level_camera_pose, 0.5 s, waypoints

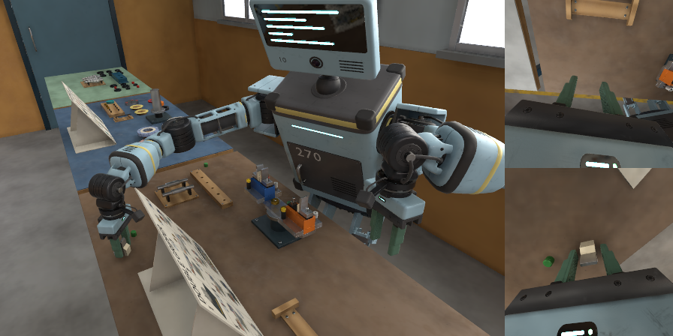R -408 680 809, 0 100 0, -12 0 -99, 43. L 252 472 560, 0 100 -1, -38 1 92, 43. Base. Camera 701, -2 47 88, 100 3 0
R398670452500600500488500401043 L563618390500600499462501592043 B500500500

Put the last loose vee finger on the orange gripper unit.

R398670452500600500487500401000
